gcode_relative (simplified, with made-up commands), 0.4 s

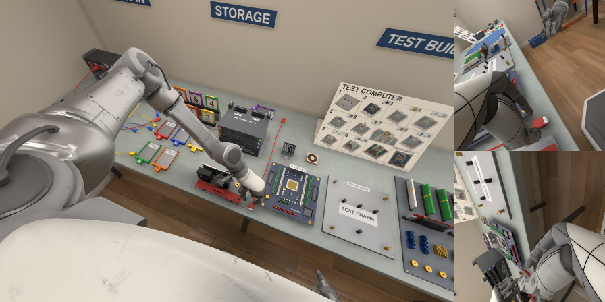R 231 -225 89, 62 71 32, 49 -4 -87, 9, tips 16 33 135, 16 68 135, 7 47 80, -11 44 71. L 395 41 50, -12 -1 -99, 0 100 -1, 12, tips 15 -30 134, 16 -70 136, 7 -47 81, -11 -44 72. Base. Head 22 55. Camera 120 26 755, 53 22 -82, 38 -93 0

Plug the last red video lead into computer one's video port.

T1 G91 G1 X-0.1 Y0.0 Z0.0 A0.0 B0.0 C0.0 S8.6
T2 G91 G1 X0.5 Y-0.1 Z-12.8 A0.2 B-0.7 C-0.8 S12.0
